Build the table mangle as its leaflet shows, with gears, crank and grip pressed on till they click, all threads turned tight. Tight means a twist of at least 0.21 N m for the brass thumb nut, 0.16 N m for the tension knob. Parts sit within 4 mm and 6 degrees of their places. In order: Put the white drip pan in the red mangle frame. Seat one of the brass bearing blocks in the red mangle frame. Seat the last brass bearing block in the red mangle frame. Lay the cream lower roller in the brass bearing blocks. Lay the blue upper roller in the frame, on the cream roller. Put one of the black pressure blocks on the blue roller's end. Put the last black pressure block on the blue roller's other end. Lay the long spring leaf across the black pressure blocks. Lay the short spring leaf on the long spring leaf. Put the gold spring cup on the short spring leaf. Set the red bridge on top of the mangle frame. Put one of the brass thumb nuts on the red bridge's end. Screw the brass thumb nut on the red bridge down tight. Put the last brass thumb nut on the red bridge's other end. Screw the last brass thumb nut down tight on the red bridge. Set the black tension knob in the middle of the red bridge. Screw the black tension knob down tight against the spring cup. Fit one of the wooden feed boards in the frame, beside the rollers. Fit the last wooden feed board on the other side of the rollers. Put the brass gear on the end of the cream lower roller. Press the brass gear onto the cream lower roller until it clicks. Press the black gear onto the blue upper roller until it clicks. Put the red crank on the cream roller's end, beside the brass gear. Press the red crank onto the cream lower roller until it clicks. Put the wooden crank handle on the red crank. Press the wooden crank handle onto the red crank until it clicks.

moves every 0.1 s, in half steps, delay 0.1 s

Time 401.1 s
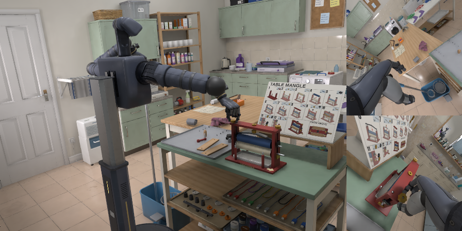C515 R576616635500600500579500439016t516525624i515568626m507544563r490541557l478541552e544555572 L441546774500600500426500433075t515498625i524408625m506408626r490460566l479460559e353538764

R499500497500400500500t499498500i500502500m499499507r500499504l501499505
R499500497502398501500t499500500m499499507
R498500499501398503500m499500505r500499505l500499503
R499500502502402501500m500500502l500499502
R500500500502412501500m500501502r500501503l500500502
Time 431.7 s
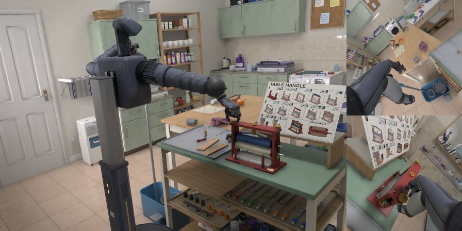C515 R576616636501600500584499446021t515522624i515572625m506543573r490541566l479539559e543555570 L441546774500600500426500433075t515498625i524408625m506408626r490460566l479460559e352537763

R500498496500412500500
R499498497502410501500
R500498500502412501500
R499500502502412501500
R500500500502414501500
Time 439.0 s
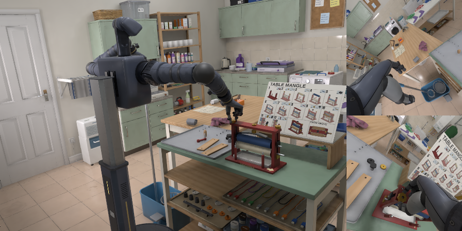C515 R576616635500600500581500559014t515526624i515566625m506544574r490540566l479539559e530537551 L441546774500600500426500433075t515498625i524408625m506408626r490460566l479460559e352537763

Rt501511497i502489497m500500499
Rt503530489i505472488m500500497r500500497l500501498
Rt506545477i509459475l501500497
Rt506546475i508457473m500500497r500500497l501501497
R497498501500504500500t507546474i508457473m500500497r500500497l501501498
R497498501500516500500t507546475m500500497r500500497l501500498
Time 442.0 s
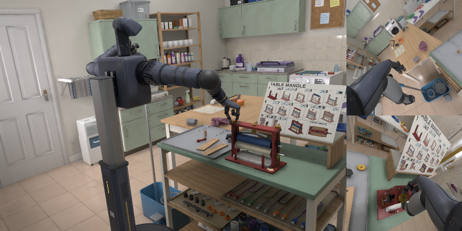C515 R576616636501600501600499509009t504530622i518564625m506545563r490543556l478542551e535544557 L441546774500600500426500433075t515498625i524408625m506408626r490460566l479460559e352537763

Rt502497500i500503500
Rt505491501i499507501m500499504r500499502l500499501
Rt508493501i499508500m500498507r500498506l501498505
Rt507496501i498506500m500498507r500499505l500499504
Rt505500501i498504500m500500506r500499503l501498504
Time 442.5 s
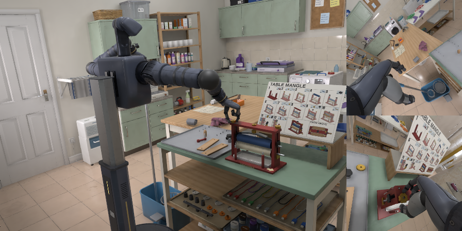C515 R576616636501600501600499509021t509522623i516572625m506544566r490541558l478541553e535545557 L441546774500600500426500433075t515498625i524408625m506408626r490460566l479460559e352537763

Rt503501501i499499500m500501505r500500502l501498503
Ri500497501r500500502l501499503
Ri500496500r500500502
Rt501500500r500500502
Ri500497500r500500502l500500502
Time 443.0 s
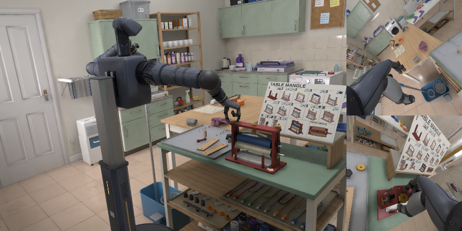C515 R576616636501600501600499509022t514522624i515573626m506544574r490541563l479539558e535545557 L441546774500600500426500433075t515498625i524408625m506408626r490460566l479460559e352537763

Ri500499500r500500502
R501498498497482501500
R501498494497452503500r500499501
R501498494499432502500i500501500
R500500496502428501500
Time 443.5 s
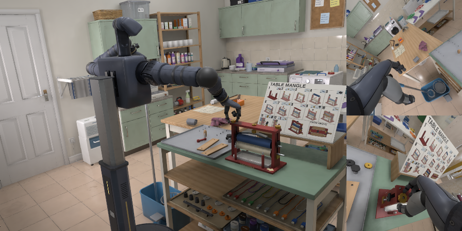C515 R576616635500600499595500531021t515522624i515571625m506544574r490540566l479539560e534542555 L441546774500600500426500433075t515498625i524408625m506408626r490460566l479460559e352537763

R501500498502450501500
R502498501500478500500
hold
hold
R500500500502498501500t500501500i500498500
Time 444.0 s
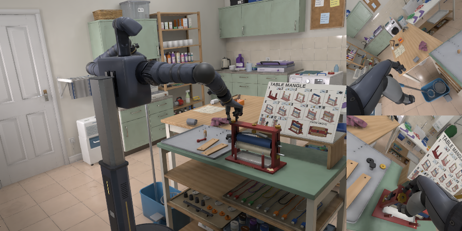C515 R576616635500600499581500558021t515522624i515572625m506544574r490540566l479539560e530537551 L441546774500600500426500433075t515498625i524408625m506408626r490460566l479460559e352537763

R499500497502494501500t500505500i500495500
R499500497500498500500
R500500500500504500500t500504500i500495500
Rt500504500i500495500
R500500500500502500500t500504500i500495500
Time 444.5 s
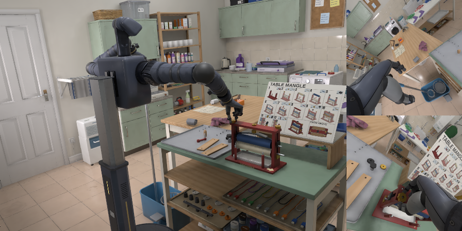C515 R576616635500600500581500558014t515526624i515567626m506544574r490540566l479539560e530536551 L441546774500600500426500433075t515498625i524408625m506408626r490460566l479460559e352537763

Rt501507499i501492498
Rt503526491i505474490m500500498r500501498l500501498
Rt505542479i508459477m500500497r500500497l501500497
Rt506546474i507455471m500500497r500500497l501501497
R498500504500502500500t505546474i505455471m500500497r500500497l501501497
R499500502498516499500i508454471m500500497r500500497
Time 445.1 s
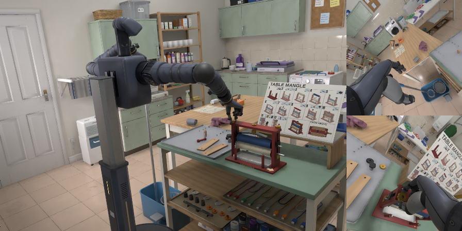C515 R576616635500600500582500558009t515530624i517565625m506544571r490540563l479539557e530536551 L441546774500600500426500433075t515498625i524408625m506408626r490460566l479460559e352537763

R502498501500530500500t507544475m500500497r500500497l500500498
R504498502500536500500m500500497r500500497l500500498
R504498500501536498500
R504498500501536498500t512543475m500500497r500501497l500501498
R505498498498538499500
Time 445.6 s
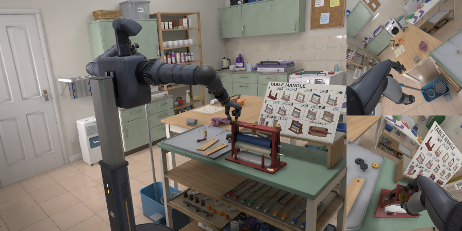C515 R576616635500600500593500537008t510532623i517565625m507544567r490540559l479540554e532539553 L441546774500600500426500433075t515498625i524408625m506408626r490460566l479460559e352537763

R505498498498538499500t515543476m500500497l500501498
R504498495498536499500
R504498495500524500500t519543475i508454472m500501498r500501499
hold
R503496493498504499500t522543475i508455473r500501499
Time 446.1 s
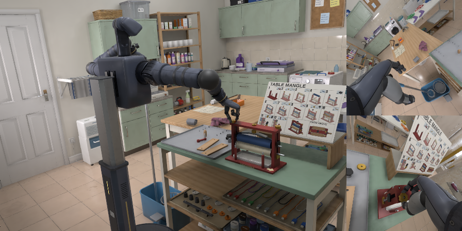C515 R576616636500600500600500508007t504532622i518564624m507544563r490541557l478541551e535545557 L441546774500600500426500433075t515498625i524408625m506408626r490460566l479460559e352537763

hold
Rt523543475i508456474r499501499
R501500498500500500500t524544474
hold
hold
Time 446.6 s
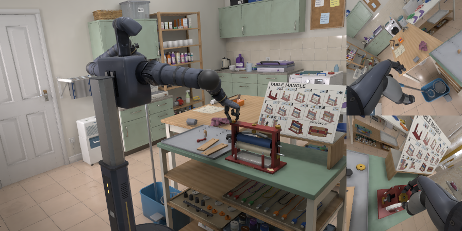C515 R576616636500600500600500508007t504532622i517564624m507545562r490543556l478541551e535545557 L441546774500600500426500433075t515498625i524408625m506408626r490460566l479460559e352537763

hold
R500500500500500500500
hold
hold
hold
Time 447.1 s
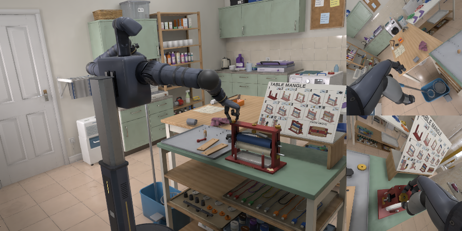C515 R576616636500600501600500510007t505532622i517565624m507545562r489543556l478541551e535545557 L441546774500600500426500433075t515498625i524408625m506408626r490460566l479460559e352537763

Ri508456475
Rt513522493i502478492
Rt500499500i500500501
Rt500498500i500502500
Rt501498500i500503500
Rt502497500i500504500
Rt505491501i499507500m500499503r500499502l500499502
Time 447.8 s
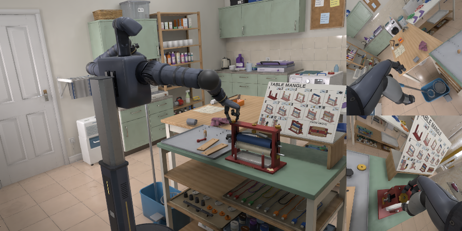C515 R576616636500600501600500509012t503529622i517567625m507545562r489543556l478541551e535545557 L441546774500600500426500433075t515498625i524408625m506408626r490460566l479460559e352537763

Rt508491501i498509500m500499506r500499504l501497503
Rt508495501i498509500m500500507r501497505l501498505
Ri498507500m500500506r500499506l501499503
Rt503501501i498505500m500500505r500500504l500500502
Rt502501501m500499504r500501503l500500502
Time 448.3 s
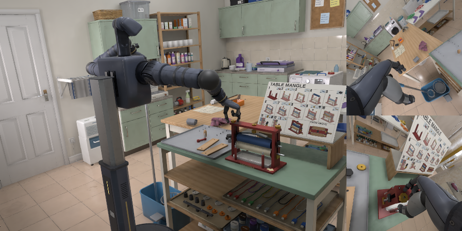C515 R576616636500600501600500509025t513521624i515578625m507544570r490540561l479539556e535545557 L441546774500600500426500433075t515498625i524408625m506408626r490460566l479460559e352537763

Ri499501500r500500502
Ri501497500r500500502l501500502
Rl501500502
Ri501496501r500500501
Rm500500501l500500501
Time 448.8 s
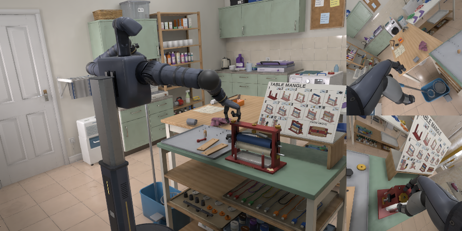C515 R576616636500600501600500509024t515522625i515578625m507543574r490541565l479539559e535545557 L441546774500600500426500433075t515498625i524408625m506408626r490460566l479460559e352537763

hold
R500496500t501494500i501504500
R502476496497504501500i501506500
R504458502497502501500t500495500i500504500
R507478535499492502500i500499500
R509512569499482502500i500496500
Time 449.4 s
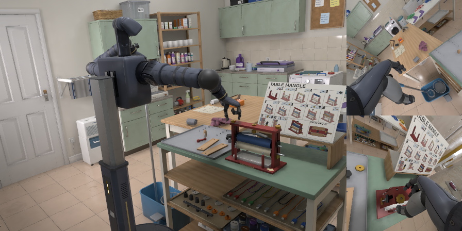C515 R576611636500600499600500508031t515517625i515582626m507543575r490541566l479539559e535544557 L441546774500600500426500433075t515498625i524408625m506408626r490460566l479460559e352537763

R511540590497476501500
R513556592497474501500
R511564592500472500500
R510564589500472500500
R509564586500470500500
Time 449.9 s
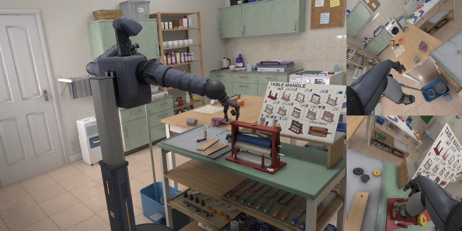C515 R579622658499600498596502529030t515516625i516578626m507543575r490541566l479539559e543560572 L441546774500600500426500433075t515498625i524408625m506408626r490460566l479460559e352537763

R508564588503468499500e514544569
R510562589503468499500
R513558586503470499500
R511552575503474499500
R509546560503478497500
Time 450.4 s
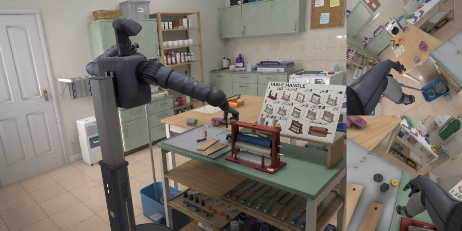C515 R581639682499600498584502555030t515516625i516578626m507543575r490541566l479539559e546572591 L441546774500600500426500433075t515498625i524408625m506408626r490460566l479460559e352537763

R507546544503482497500
R506544531501486498500
R502528516
R500510504
hold
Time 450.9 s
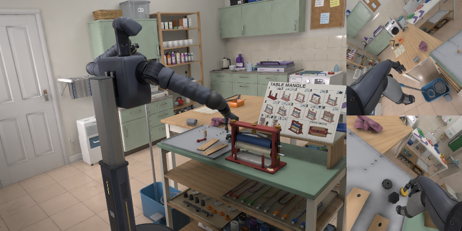C515 R583650693500600498575501567030t515516625i516578626m507543575r490541566l479539559e546578602 L441546774500600500426500433075t515498625i524408625m506408626r490460566l479460559e352537763

hold
hold
hold
R494514508503498499500
R489530515503496497500
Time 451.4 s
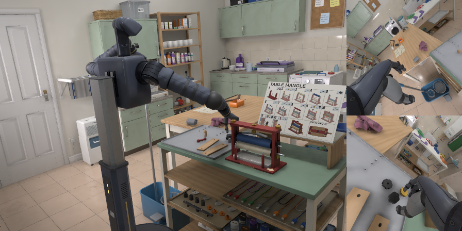C515 R583650693500600499575501566030t515516625i516578626m507543575r490541566l479539559e545578602 L441546774500600500426500433075t515498625i524408625m506408626r490460566l479460559e352537763

R490538513502496496500
R498536506
R499528502
R501520498
hold
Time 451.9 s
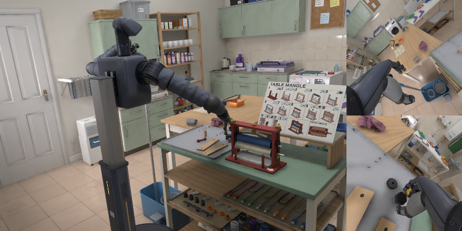C515 R581658696502600500573499568030t515516625i516578626m507543575r490541566l479539559e543583605 L441546774500600500426500433075t515498625i524408625m506408626r490460566l479460559e352537763

R500504500
hold
Rt500505500i499494500
hold
Rt500505500i500493500
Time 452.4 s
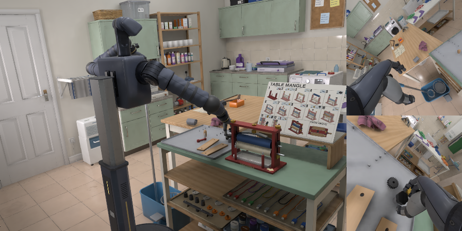C515 R581660696502600500573498568028t515517625i515577626m507543575r490541566l479539559e543583606 L441546774500600500426500433075t515498625i524408625m506408626r490460566l479460559e352537763

Rt500505499i500492499
Rt500505499i500492499
Rt500500499i500497499
Rt500506499i501492498m500500499r500500499l500500499
Rt501513498i502487497m500500497r500500497l501500498
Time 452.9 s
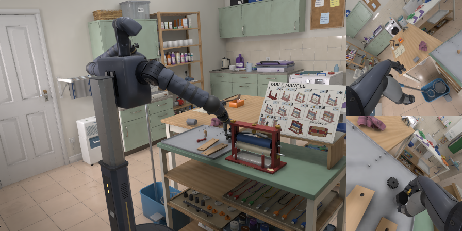C515 R581660696502600500573498568020t515521624i515569626m507543575r490541566l479539559e543583606 L441546774500600500426500433075t515498625i524408625m506408626r490460566l479460559e352537763

Rt501518497i502484496l501501497
Rm500500497r500500497
Rt501517496i502484496m500500497r500500497l501500497
Rm500500497l500500498
Rm500500497r500500497l500500498
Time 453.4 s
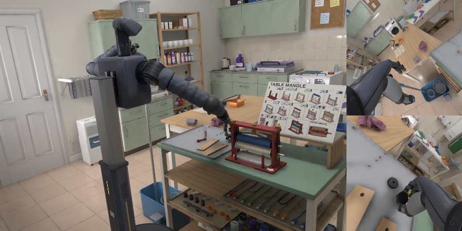C515 R581660695502600500573498568018t515522624i515568625m507543570r490541562l479540556e543583606 L441546774500600500426500433075t515498625i524408625m506408626r490460566l479460559e352537763

Rt501516496m500500497l500500498
Rm500500497r500501497l500501498
hold
R498498499m500500497r500501498l500501498
hold
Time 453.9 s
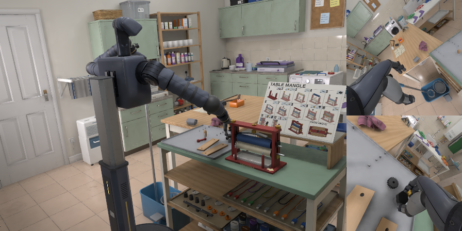C515 R581660696502600500573498568018t515523624i514568625m507543566r490541558l479540553e543583606 L441546774500600500426500433075t515498625i524408625m506408626r490460566l479460559e352537763

hold
Rm500501499r499501499l500501499
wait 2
R500484500
R500468500e510480491
R501448498e515472485
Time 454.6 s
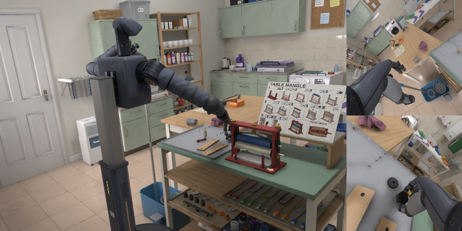C515 R581659695502600500573498568019t515523624i514569626m507544563r490542556l478542551e543583605 L441546774500600500426500433075t515498625i524408625m506408626r490460566l479460559e352537763

R501432498e517468481
R502422496500496500500
R507418488497490501500
R519420467494480504500
R529422443491472505500
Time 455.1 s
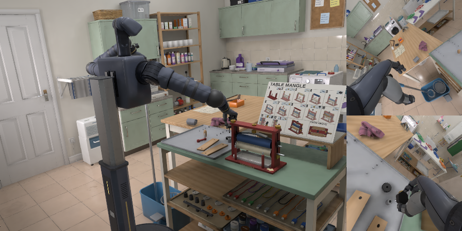C515 R582641694502600500571499570019t515523624i514568626m507544563r490542556l478542551e547574600 L441546774500600500426500433075t515498625i524408625m506408626r490460566l479460559e352537763

R533426427492470503500
R532430420492470503500
R529434417493470501500
R526438415496470500500
R523440412497472501500
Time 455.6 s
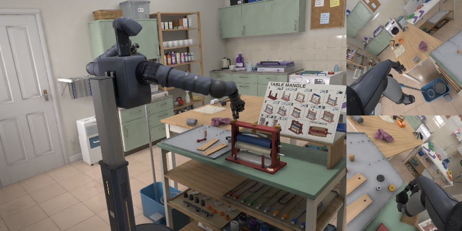C515 R590621675501600493550506587019t515523624i514568626m507544563r490542556l478542551e549559584 L441546774500600500426500433075t515498625i524408625m506408626r490460566l479460559e352537763

R520442408497474501500
R519446406498476499500
R517450405500476500500
R515456400502478501500
R515460400504480502500
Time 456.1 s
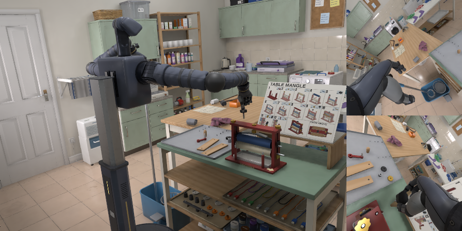C515 R596606651504600492528507596019t515523624i514568626m507544563r490542556l478542551e543548567 L441546774500600500426500433075t515498625i524408625m506408626r490460566l479460559e352537763

R515466400506480502500
R512474401507482505500
R511486409507484505500
R511498424505486504500
R507516442505490504500
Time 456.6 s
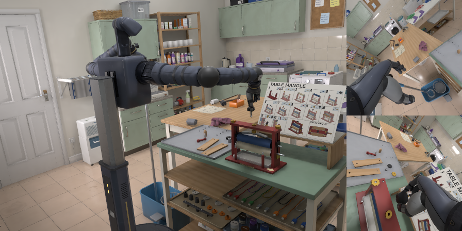C515 R599598624503600498511502599019t515523624i514569626m507544563r490542556l478542551e535541556 L441546774500600500426500433075t515498625i524408625m506408626r490460566l479460559e352537763

R505526459503492503500
R503522477
R501508494499498502500
R500500500
hold
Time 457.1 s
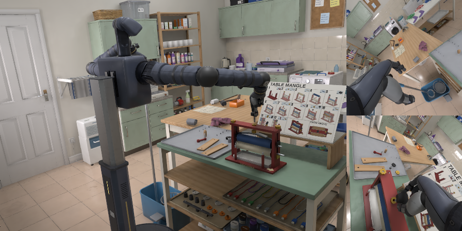C515 R601602615500600500504500600019t515523624i514568626m507544563r490542556l478542551e534541555 L441546774500600500426500433075t515498625i524408625m506408626r490460566l479460559e352537763

hold
R498502504
R496504505503500499500
R497508503
R498508499
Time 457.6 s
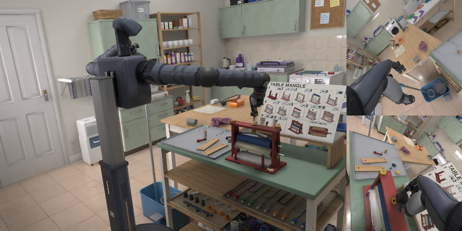C515 R600602615500600501504499600019t515523624i514569626m507544563r490542556l478542551e534541555 L441546774500600500426500433075t515498625i524408625m506408626r490460566l479460559e352537763

R500510500
R500510500
R499510502
R500510500
R500512500t500515496i503483495m500501500r500501499
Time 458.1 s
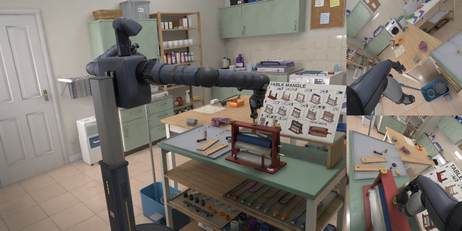C515 R600605615500600501504499600019t515523624i514569626m507544563r490542556l478542551e534541555 L441546774500600500426500433075t515498625i524408625m506408626r490460566l479460559e352537763

R500510500
R498510499
R498510499
R500510500
R500510500
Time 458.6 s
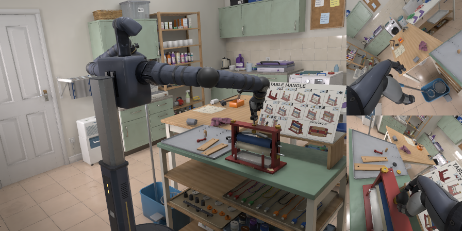C515 R600608615500600501504499600019t514522624i515568625m507545563r490543556l478542551e534542556 L441546774500600500426500433075t515498625i524408625m506408626r490460566l479460559e352537763

R500510500
R500510500
R500510500
R500508500t502517497i502484496
R500506500
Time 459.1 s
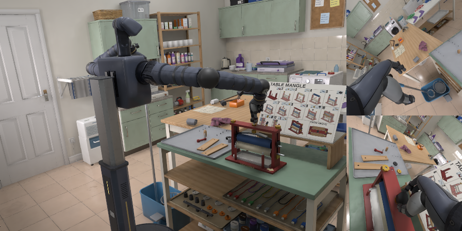C515 R600611616500600501504499600019t514522624i515568625m507545563r490543556l478542551e535543556 L441546774500600500426500433075t515498625i524408625m506408626r490460566l479460559e352537763

hold
hold
R498500499500540500500t503518496i503482495
R500500500500578500500t503519495i503481494
R499500497500580500500
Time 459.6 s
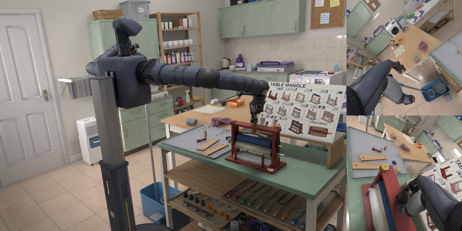C515 R600612616500600501516499599019t514522624i515568626m507545563r490543556l478542551e534541555 L441546774500600500426500433075t515498625i524408625m506408626r490460566l479460559e352537763

R496500498500566500500
R498500499502558501500
R498500499502556501500e490490489
R498500499500556500500
R497500501500556500500
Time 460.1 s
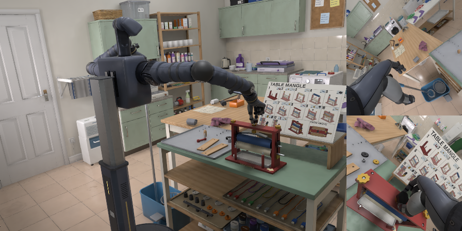C515 R600612615500600501570499571019t513523624i515569625m507545563r490543556l478542551e528534549 L441546774500600500426500433075t515498625i524408625m506408626r490460566l479460559e352537763

R497500501500554500500
R497500501499562502500
R497500501499572502500
R499500502500582500500t505517496
R499500502500590500500
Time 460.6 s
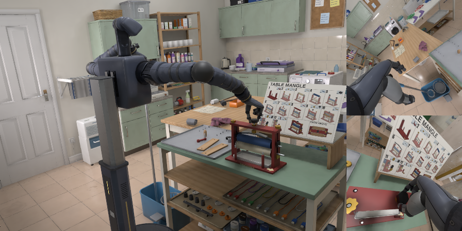C515 R600612615500600501597500522018t513524624i515569625m507545563r490543556l478542551e529535550 L441546774500600500426500433075t515498625i524408625m506408626r490460566l479460559e352537763

R499500502500598500500
R499500502499600502500
R498500504499600502500t502512498i502487497
R498500504499602502500t500503500i500497500
R498498504499590502500t500499500i500501500
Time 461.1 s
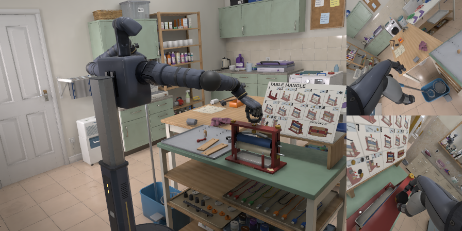C515 R600612615501600502579500439019t515523624i515569625m507545563r490543556l478542551e539548561 L441546774500600500426500433075t515498625i524408625m506408626r490460566l479460559e352537763

R497498501497554503500t501498500i500502500e523522543
R498498499495508502500t501497500i500503500
R499498497497456501500t500495500i500505500m500500501r500499501l500500501
R499498497499418502500t500496500i500505500m500499505r500498504l500499504
R497498497499400502500i500503500m500500506l501497504
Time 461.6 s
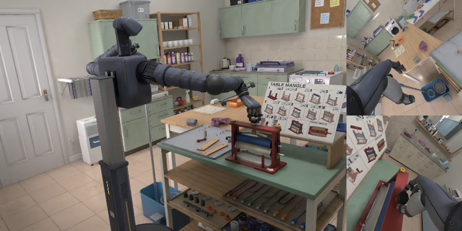C515 R601612615500600500560500420025t515520624i515574626m507545563r490543556l478542551e542552568 L441546774500600500426500433075t515498625i524408625m506408626r490460566l479460559e352537763

R499500497500396500500m499500506r500499507l501499504
R500500500500398500500m499500505r500499505
R499500502502400501500m500499504r500500504l500500502
R499498502502408501500m500499503r500500502l500500502
R498498499502418501500m500499502r500500502
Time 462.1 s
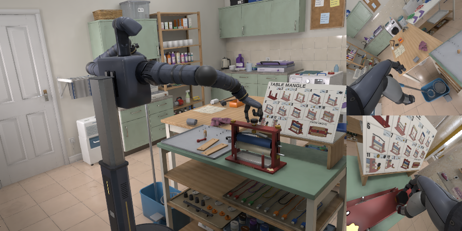C515 R600612615499600499600501499028t515517624i515577626m506544572r490540564l478540556e531538552 L441546774500600500426500433075t515498625i524408625m506408626r490460566l479460559e352537763

R499498497502426501500l500500502
R502498496503436499500m500500501
R503498499503442499500r500500501
R503500499501444498500l501500501
R502500501500442500500
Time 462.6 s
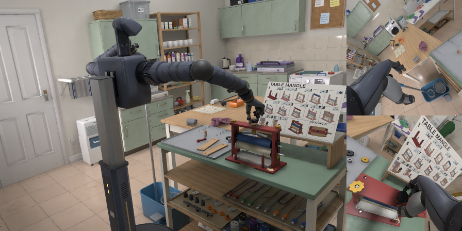C515 R600612615499600500579501561028t515517624i515577626m506543574r490540566l478540559e528533549 L441546774500600500426500433075t515498625i524408625m506408626r490460566l479460559e352537763

R502500501500442500500
R499500502502442501500l500499501
R499500502502434501500
R500498500500420500500
R500498500500408500500
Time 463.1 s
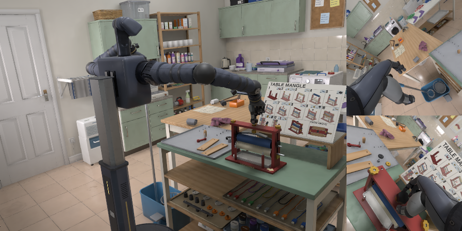C515 R600612615500600500536501593028t515517624i515577626m506544574r490540566l478539560e531538552 L441546774500600500426500433075t515498625i524408625m506408626r490460566l479460559e352537763

R499500502500402500500
R501502503500400500500e557548579
R500502500499398502500
R500498500499412502500
R497500501497452501500
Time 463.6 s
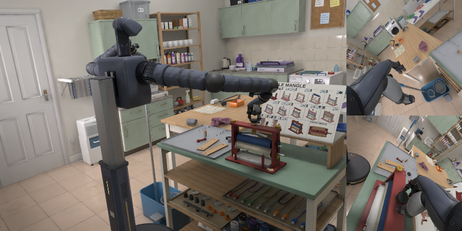C515 R600612615500600501449500586028t515517624i515577626m506544574r490540566l478539560e544550570 L441546774500600500426500433075t515498625i524408625m506408626r490460566l479460559e352537763

hold
hold
hold
hold
R502500501
